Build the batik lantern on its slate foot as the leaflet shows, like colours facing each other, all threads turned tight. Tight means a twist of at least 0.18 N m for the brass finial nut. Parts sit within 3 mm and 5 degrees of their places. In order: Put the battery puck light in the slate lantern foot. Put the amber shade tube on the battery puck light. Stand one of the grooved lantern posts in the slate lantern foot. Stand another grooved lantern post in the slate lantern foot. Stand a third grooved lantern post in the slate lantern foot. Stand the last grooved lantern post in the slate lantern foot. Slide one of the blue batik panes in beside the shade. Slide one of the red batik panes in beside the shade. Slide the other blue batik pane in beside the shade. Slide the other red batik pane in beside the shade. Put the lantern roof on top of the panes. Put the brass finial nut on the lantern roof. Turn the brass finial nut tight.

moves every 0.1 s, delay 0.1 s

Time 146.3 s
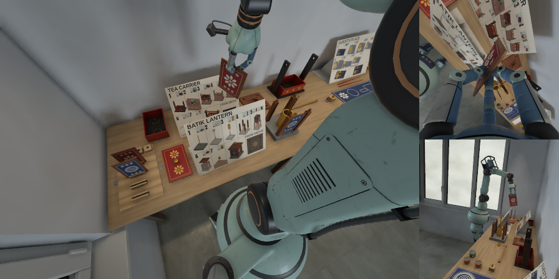C557 R523568372495596527565483574002t500488647i507504645m494504646e534501270 E468557

R561507522501517499500
R562508521499516499500
R562509520497515499500
R562511519494515500500
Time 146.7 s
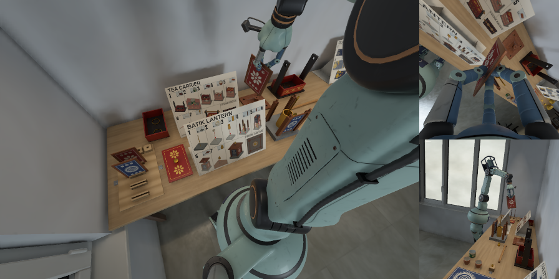C557 R546570380500596527579483559002t500488647i507504645m494504646e534501277 E468557

R562513518492514501500
R561516516490512502500t500510495i491495494m510494493
R560519515489511503500
R559523514488510504500
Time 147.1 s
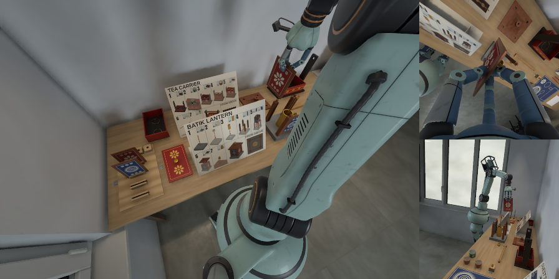C557 R576577388501599512591494542001t500489646i506505645m494504645e545507300 E468557

R550527511490507504500
R539529507492505503500
R523524503495503501500
R511519502497501500500
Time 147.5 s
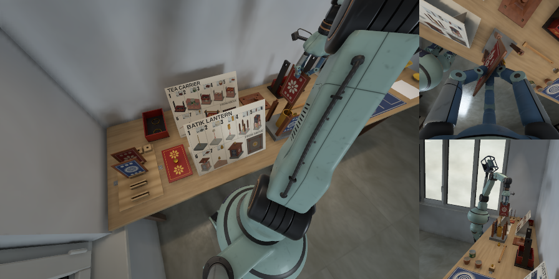C557 R593588391496600499594504535001t500489646i506505645m494504645e556516315 E468557

R504513501499500500500
R502509500
R501504500
hold
